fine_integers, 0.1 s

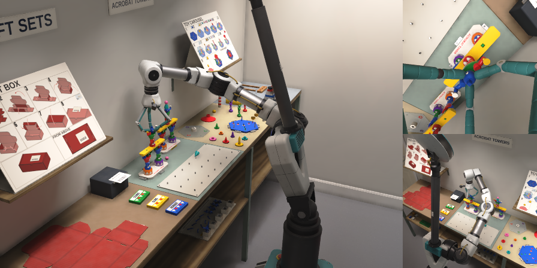R 696 47 172, 4 -1 -100, 99 12 4, 16, tips 0 -14 166, 12 7 165, -12 7 166. Camera -228 1682 1002, 35 -84 -40, -92 -39 0
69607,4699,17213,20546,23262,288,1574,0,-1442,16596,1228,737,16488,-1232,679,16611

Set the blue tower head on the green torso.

69609,4657,17255,20524,23247,214,1771,0,-1497,16592,1328,837,16488,-1332,779,16611
